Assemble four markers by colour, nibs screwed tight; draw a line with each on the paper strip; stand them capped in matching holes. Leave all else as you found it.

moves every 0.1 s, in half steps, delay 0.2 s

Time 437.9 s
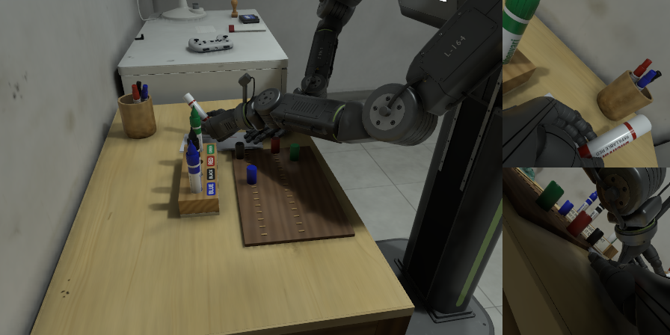C532 R512624465469591474430459442025t546587563i523621581m504629585r485622582l466603572e562550548 L468601465448522583574463556015t513474604i520447605m506447605r491465547l482465543e560567392

Ri500499500m500498503 L456498498e456464520
L468498497e467470517
L479498496e477478511
L490488497e483484498
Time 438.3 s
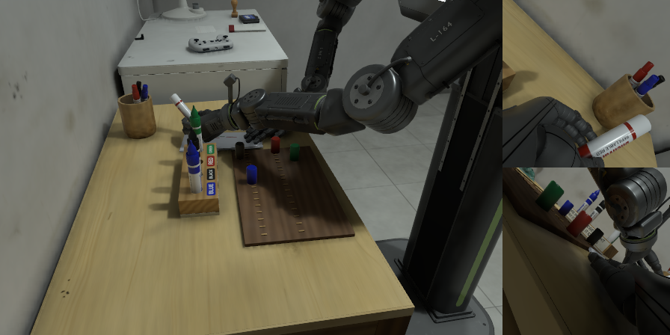C532 R512624465469591474430459442025t546587563i523621581m504629585r485622582l466603572e562550548 L460601465449522583574463556015t513474604i520447605m506448605r491465547l482465543e552561394

L496478498e482486486
L501466498e479482476
L503462499e476478472
L503470499
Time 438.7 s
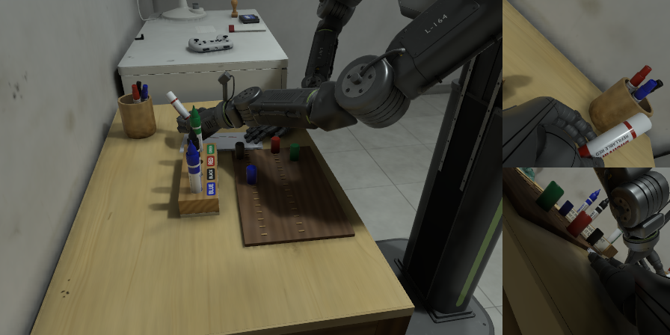C532 R512624465469591474430459442025t546587563i522620581m504629585r485622582l466603572e562550548 L457599465448523583574463556015t513475604i520447605m506447605r491465547l482465543e549557394

L503482499
hold
hold
Lt500482494m499508497r500499500
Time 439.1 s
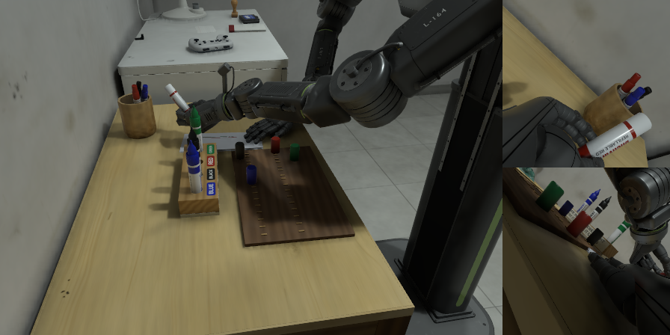C532 R512624465469591474430459442024t546587563i522620581m504629586r485622582l466603572e562550548 L458595465448523583574463556015t513475604i520447605m506447605r491465547l482465543e546555391

hold
hold
hold
hold
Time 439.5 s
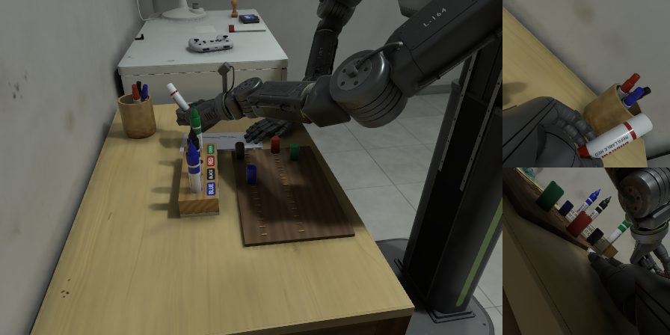C532 R512624465469591474430459442024t546587563i522620581m504629586r485622582l466603572e562550548 L458595465448523583574463556015t512474604i520447605m505447605r491464547l482465543e546555390

L510500498
L521502498e502502487
L540504500e508510480
L555508501
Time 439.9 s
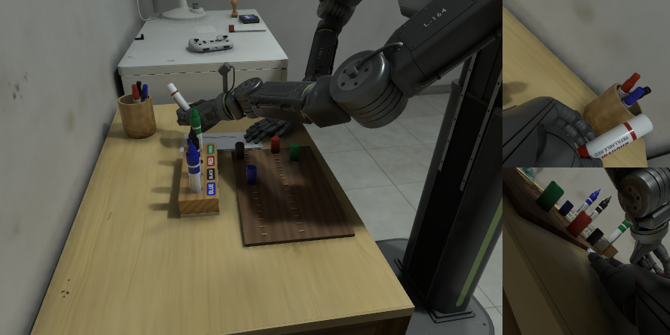C532 R512624465469591474430459442024t546587563i522620581m504629586r485622582l466603572e562550548 L458595465449523583574463556015t512474604i520447605m505447605r491464547l482465543e546555390

L568510503
L575512503
Rm499497503 L575512503
L571512502500500500500
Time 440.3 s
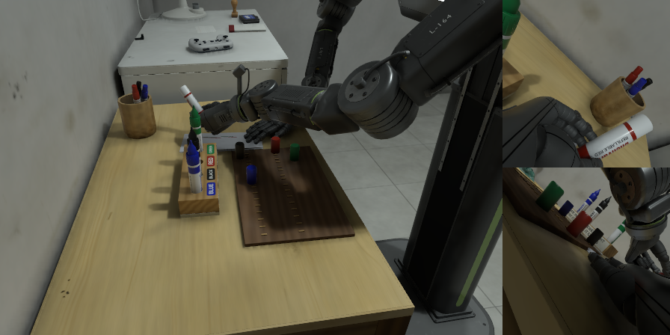C532 R512624465469591474430459442024t546587563i522620581m504629586r485622582l466603572e562550548 L466596466448523583574463556015t512474604i520447605m505447605r491464547l482465543e548557386

L556510500
Rm500498503 L540506500
L522506500
L509508500
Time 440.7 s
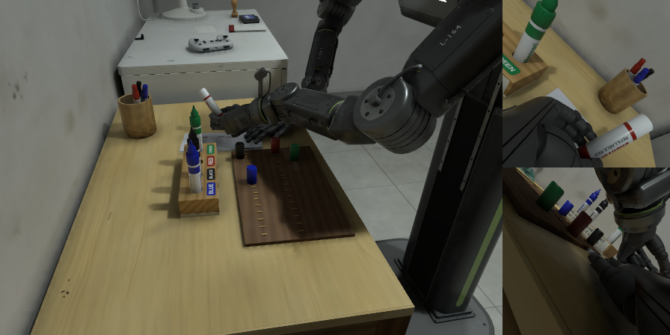C532 R512624465469591474430459442024t546587563i522620581m503629586r485622582l466603572e562550548 L478598466448523582574463557015t512474604i520447605m505447605r491464547l482465543e554562382

L496510498
L487508498e491494509
L477506497t503482494e485490512
Rm500498502 L465502498e480486517
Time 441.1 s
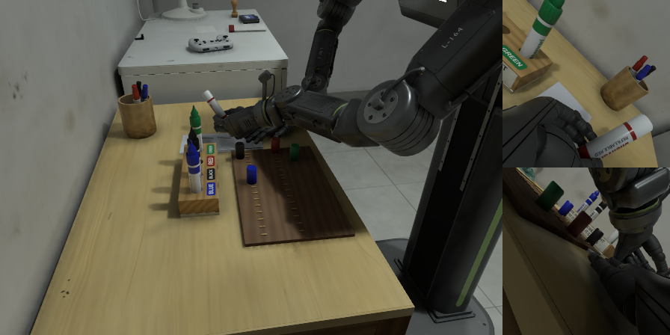C532 R512624465469591474430459442025t546587563i522620581m504629586r485622582l466603572e562550548 L480600466448523582574463557015t512474604i520447605m505447605r491464547l482465543e556563382

L459500497e480486521
Rm500497502 L454498497e479484523
L454500497e478484525
Rm500497503 L454500497e477484527
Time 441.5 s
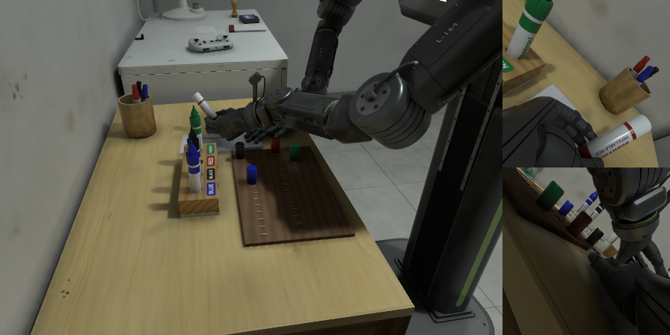C532 R512624465469591474430459442025t546587563i522620581m504629585r485622582l466603572e562550548 L473601466448523583574463556015t513474604i520447605m505447605r491464547l482465543e553561384

L453500496e475478527
Ri500500501 L454500497e476478530
L454500494e476478533
L457500496
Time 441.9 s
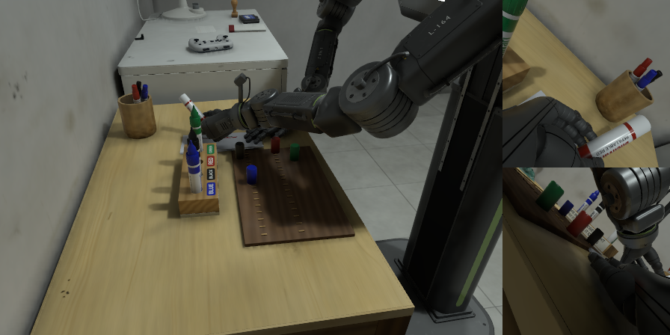C532 R512624465469591474430459442025t546587563i522620581m504629585r485622582l466603572e562550548 L466601466449523583574463556015t513475604i520447605m505448605r491464547l482465543e549558388

L466498496
L480496499
L492488498
L499478497t500482494
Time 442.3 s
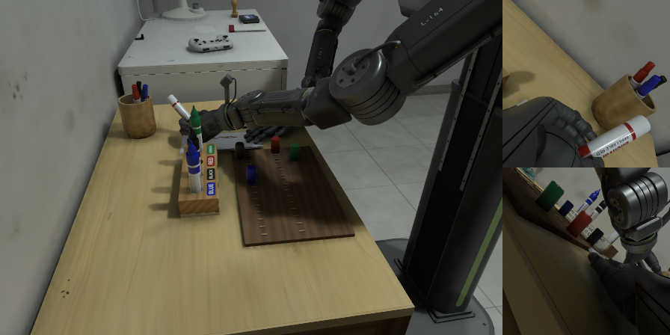C532 R512624465469591474430459442025t546587563i522621581m504629585r485622582l466603572e562550548 L458601465449523583574463556015t513475604i520447605m505448605r491464547l482465543e546555394

L501466498
L503460499
L503470499
hold
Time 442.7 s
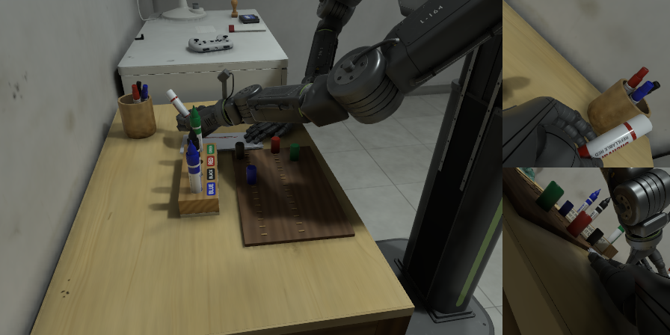C532 R512624465469591474430459442025t546587563i523621581m504629585r485622582l466603572e562550548 L457598465448523582574463556015t512474604i520447605m505447605r491464547l482465543e545554393

L503492499
hold
hold
hold
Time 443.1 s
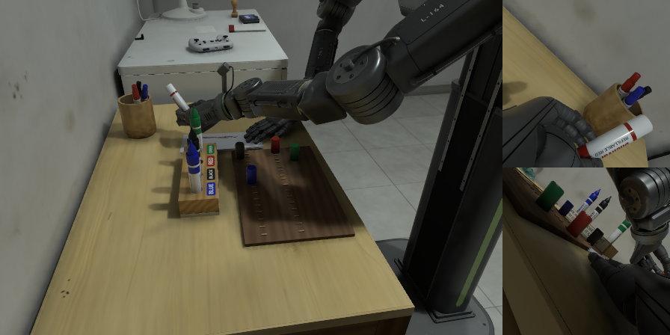C532 R512624465469591474430459442025t546587563i523621581m504629585r485622582l466603572e562550548 L457595465448523582574463557015t512474604i520447605m505447605r491464547l482465543e544553390

hold
L510488498490504511500t502483495m500508497
L520474497480510521500t502485495i499508497m500507497
L535452493462518539500t502486496i499508498
L549434487445526555500t502487496i499507498m500506498e490484432
Rm500498504 L559422476431530566500t501488496e485472416
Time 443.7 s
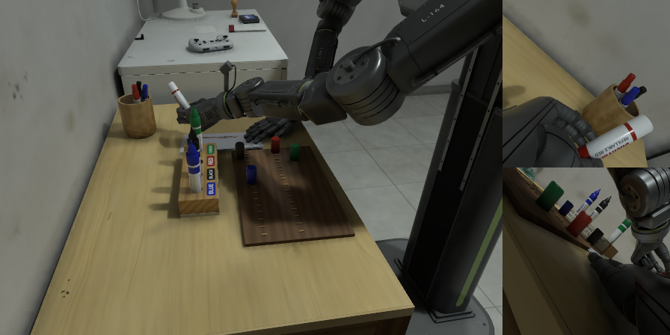C532 R512624465469591474430459442025t546587563i523621581m504629585r485622582l466603572e562550548 L458594465449524582575467557015t512475604i520447605m505447605r491464547l482465543e544553389

L564418468422530570500t501488497i499506498e481458409
L564422454417526570500e481448409
L562428444413522570500t501488497m499505498
L557436433408518565500t502488497
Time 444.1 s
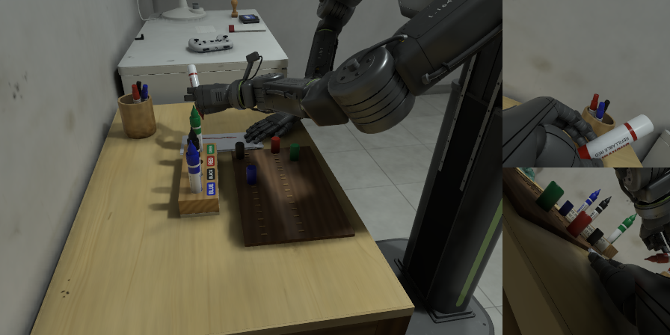C532 R512624465469591474430459442025t546587563i522621581m504629586r485622582l466603572e562550548 L467582462451538578587517546015t512475604i520447605m505447606r491464547l482465543e542549376

L550444424405514563500
L542456418402512560500m500505498e489420425
L535466414399510556500e492416433
L526480414398508551500e494416441
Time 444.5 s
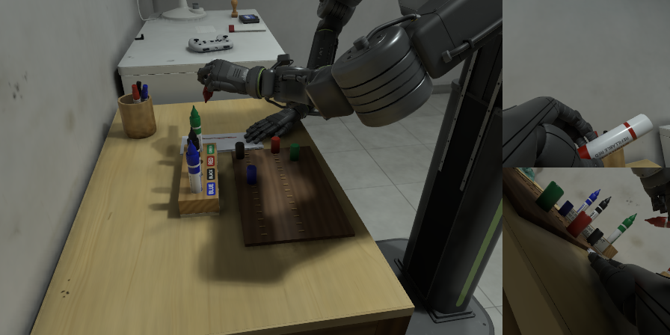C532 R512624465469591474430459442025t546587563i522621581m504629586r485622582l466603572e562550548 L477571451441555559574566514016t512475605i520447605m505447606r491464547l482465543e540539361

L517492414395508547500e498422452
L504506417393508542500e500430460
L495520421391510538500e507450465
Rm500498502 L483534428391512534500e509470473
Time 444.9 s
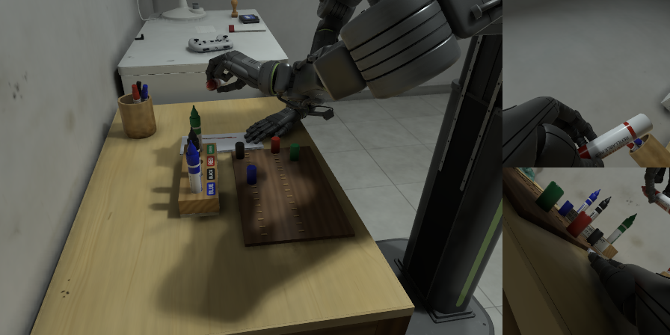C532 R512624465469591474430459442025t546587563i522621581m504629586r485622582l466603572e562550548 L481568436425560527550579465016t512475605i520447605m505447606r491464547l482465543e539525350

L474546437392516530500e509488482
L466556449395518525500e499492497
Rm500497502 L460560459402520520500e494498508
Ri500500499 L464552473423518514500e490502515
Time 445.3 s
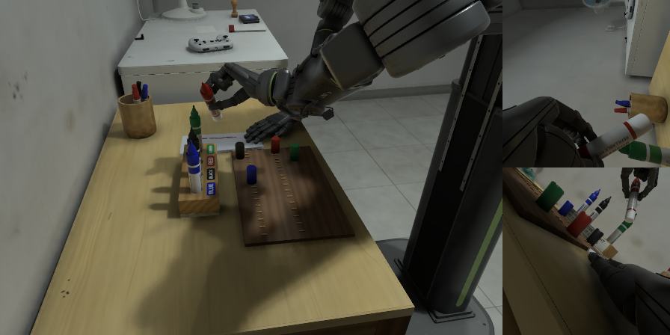C532 R512624465469591474430459442025t546587563i522621582m503629586r485622582l466603572e562550548 L478572423414550497532550419016t513475605i520447605m505447606r491464547l482465543e540519345

L474538485445514510500e494508512
L486522493469508504500e495506509
Rm501498503
Ri500500501m501497504
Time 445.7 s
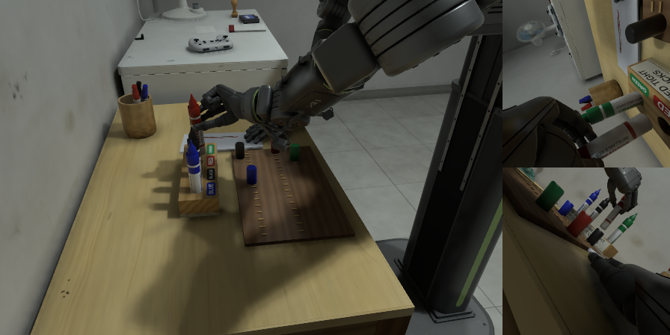C532 R512624465469591474430459442024t546587563i522621581m503628585r485622582l466603572e562550548 L472581417408536485519508402016t513475605i520447605m505447606r491464547l482465543e539519347

Rm501498503
hold
hold
L503500499499500502500
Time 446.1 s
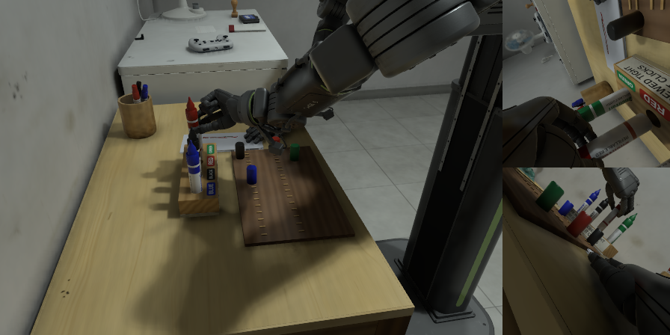C532 R512624465469591474430459442025t546587563i522621581m504629586r485622582l466603572e562550548 L471582416408535484518502402016t513475605i520447605m505447606r491464547l482465543e539519347

L502502501
L502506501496500503500
L502506501496500503500
L502504501496500503500
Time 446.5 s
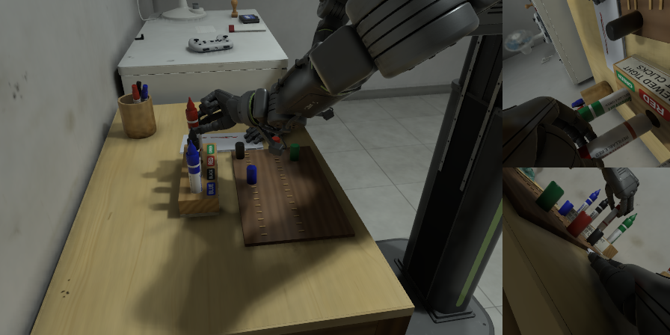C532 R512624465469591474430459442025t546587563i522621581m504629586r485622582l466603572e562550548 L471583417407534484518501402016t513475605i520447605m505447606r491464547l482465543e539519347

hold
Rm500497503
L503498499
hold
Rm500498503 Lt500489497
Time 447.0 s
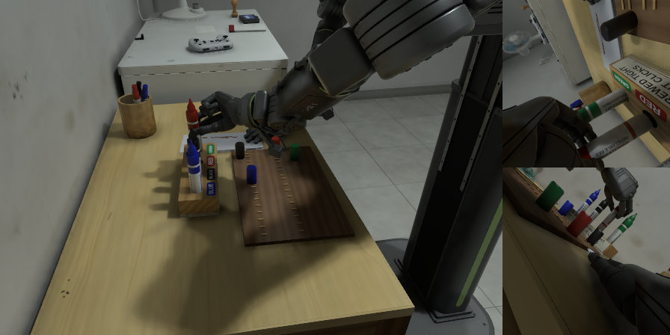C532 R512624465469591474430459442025t546587563i522621581m504629586r485622582l466603572e562550548 L471583417407533483518500402016t513475605i520447605m505447606r491464547l482465543e538520348

hold
L503500499
L503502499
Rm500498502 L503508499
L503510499
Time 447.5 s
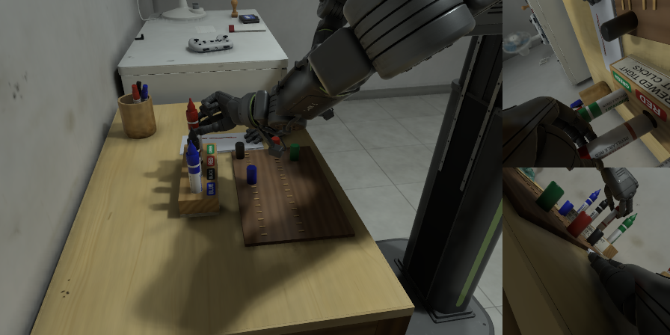C532 R512624465469591474430459442025t546587563i522621581m504629586r485622582l466603572e562550548 L471583417407533483518500402016t512475605i520447605m505447606r491464547l482465543e538520348

L503512499
Rm500497503 L503512499
L501514498
L501514498
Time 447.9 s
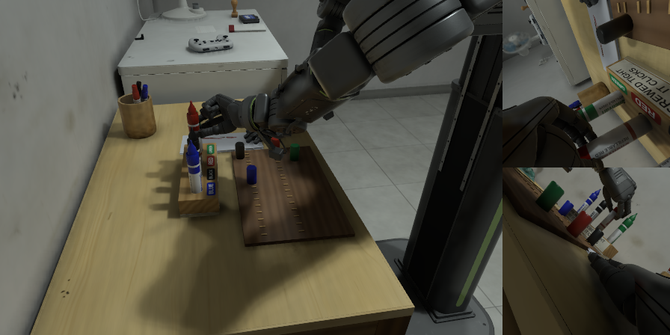C532 R512624465469591474430459442025t546587563i522621581m504629585r485622582l466603572e562550548 L471585417407533483518500402016t512475605i520447605m505447606r491464547l482465543e539521348

L503514499
L503512499
L503512499
L503512499
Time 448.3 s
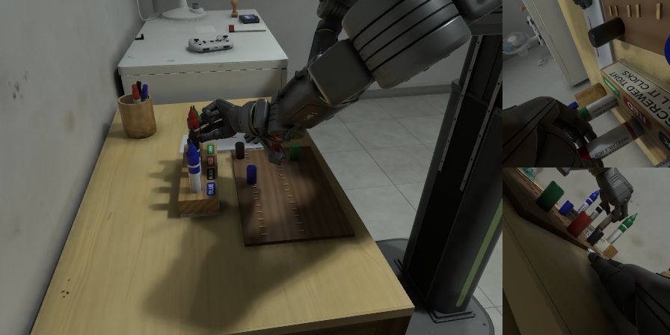C532 R512624465469591474430459442025t546587563i522621581m504629586r485622582l466603572e562550548 L471588417407533483518500402016t512475605i520447605m505447606r491464547l482465543e539523349

L503514499
L503514499
L503514499
L502510501
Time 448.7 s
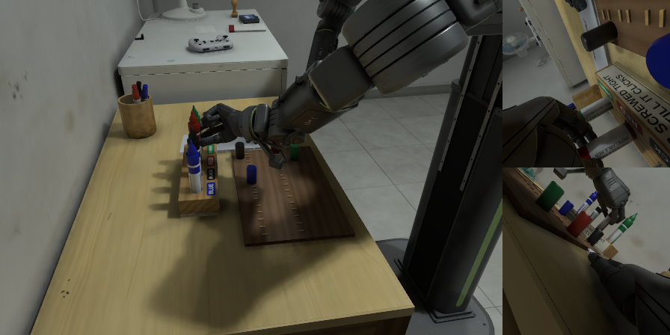C532 R512624465469591474430459442025t546587563i522621581m504629586r485622582l466603572e562550548 L471590417407533483518500402016t512475605i520447605m505447606r491464547l482465543e539525350

hold
hold
hold
Lt501491498i500504499m500504499
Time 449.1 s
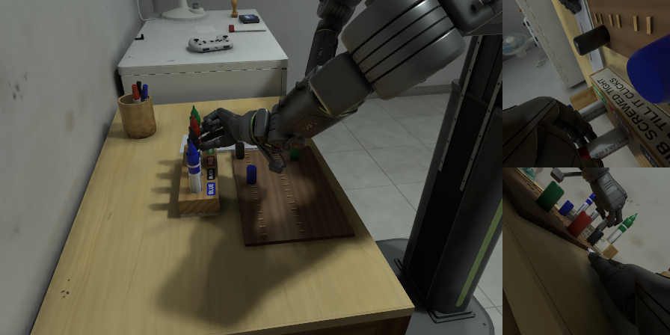C532 R512624465469591474430459442025t546587563i522621581m504629586r485622582l466603572e562550548 L471592417407533483518500402016t512475605i520447605m505447606r491464547l482465543e539526350

Lt500497500i500501500m500501500
Lt500501500i500499500m500499500
Lt500501500i500499500m500499500
Lt500502500i500498500m500498500
Lt500502500i500497500m500498500
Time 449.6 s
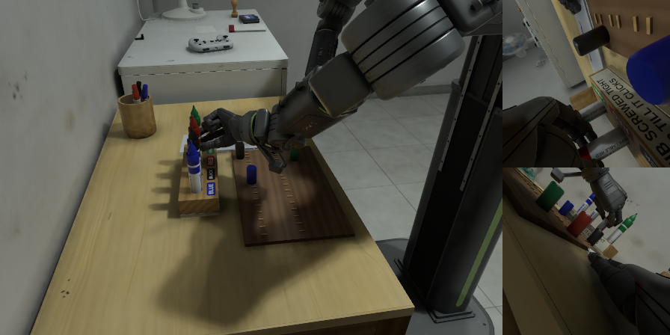C532 R512624465469591474430459442025t546587563i522621581m504629586r485622582l466603572e562550548 L471592417407533483518500402019t512477605i520446605m505446606r491464547l482465543e539526350

Lt500505500i500494500m500494500r500501501l500500501
hold
Lm500496499r500501505l500502504
Rm499497503 Lr500501504l500501503
Ll501501505
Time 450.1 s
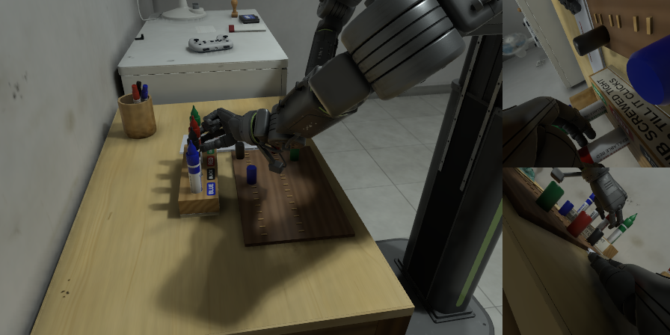C532 R512624465469591474430459442025t546587563i522621581m504629586r485622582l466603572e562550548 L471592417407533483518500402028t512481605i520440605m505441606r492465548l481465543e539526350

Lt501500499r500502503
L503498499r500501503l501501502
L512496499r500500502l500500501
Rm500497503 L525492495l500500501e514506482
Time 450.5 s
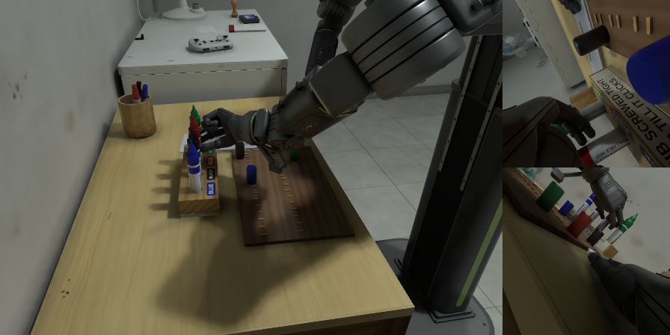C532 R512624465469591474430459442025t546587563i522621581m503629586r485622582l466603572e562550548 L471592417407533483518500402030t512482605i520439605m505439605r492466552l482467548e539526350

L543488482500500504500r500499501e530512464
L552488464500500509500e541514451
L541494447498500513500r500500501
Rm500498503 L518502438499500515500
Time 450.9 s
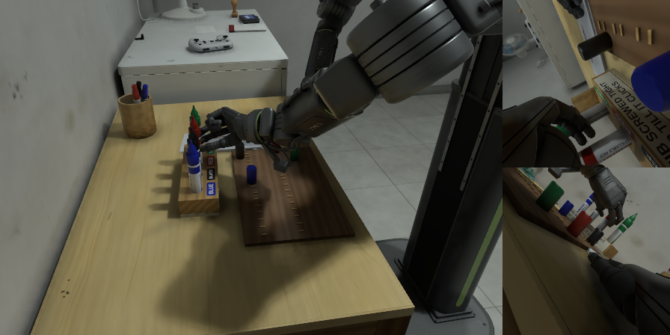C532 R512624465469591474430459442025t546587563i522621581m503629585r485622582l466603572e562550548 L474591416407532483518500402030t513482604i520439605m505439605r492466555l482467550e541527348

L489508447
L469510464499500506500
L463506481
L470504489499500502500
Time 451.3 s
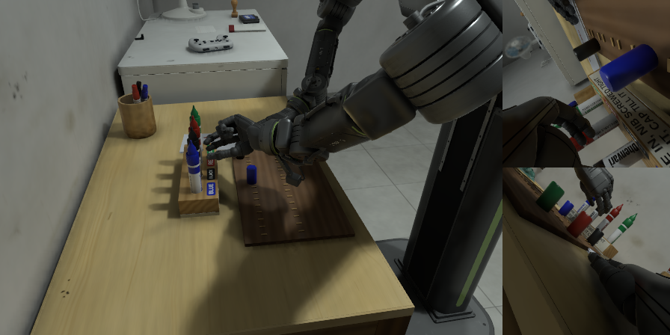C532 R512624465469591474430459442025t546587563i522621581m503629586r485622582l466603572e562550548 L479591407405525483518500402030t513482604i520439605m505439605r492466555l482467550e548529340

L482502495
hold
hold
hold
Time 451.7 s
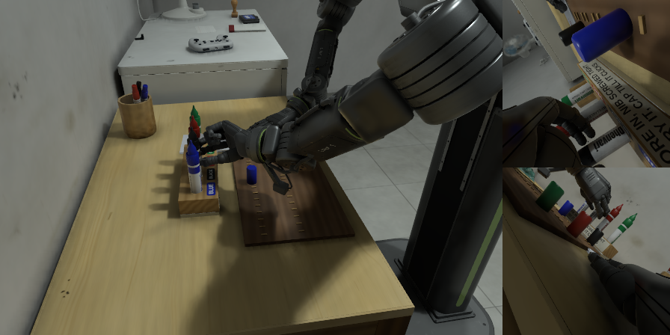C532 R512624465469591474430459442025t546587563i522621581m504629586r485622582l466603572e562550548 L473592404404524483518500402030t513482604i520439605m505439605r492466555l482467550e547529341

L503500499t500498500i500503500m500502500
L502502501t500496500i500505500m500504500
Li500505500m500504500
L500502500t500497500i500506500m500504500
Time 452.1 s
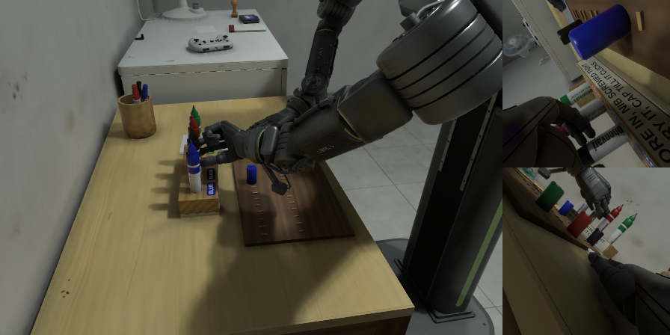C532 R512624465469591474430459442025t546587563i522621581m503629586r485622582l466603572e562550548 L473592404404524483518500402028t513481604i520441605m505440605r492466555l482467550e547529342

Rm501497503 Lt500497500i500506500m500504500
Lt500497500i500506500m500504500
Lt500501500i500501499m500504500
L503496499m500504500
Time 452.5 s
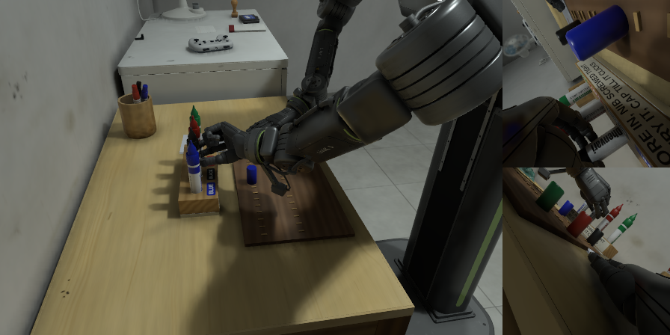C532 R512624465469591474430459442025t546587563i522621581m504629586r485622582l466603572e562550548 L473593404404524483518500402019t513478604i520447606m505445605r492466555l482467550e547529342

L503486499m500505500
L503472499502500501500t500496500i499502500m500500499
L504454502506498501500t500488497i499505499m500502498r500500498l500500499
L507442504514496498500t501482495i499508498m500505497l500500498
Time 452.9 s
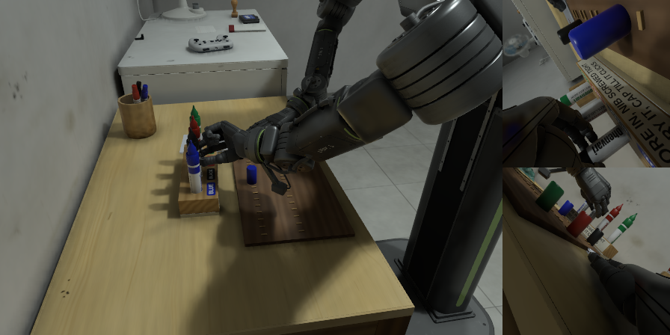C532 R512624465469591474430459442025t546587563i522621581m504629586r485622582l466603572e562550548 L473592404405524483518500402019t513480604i520447605m505449606r492466555l482467550e547529342

L516434508534492495500t501482494i499509497m500508497r500500497l501500498
L524434515556488491500t502483495i498510497l501500498e522494475
L534438526579484486500r500500498l501500498e525514481
L539446538594484483500m499509496r500500498e525530490
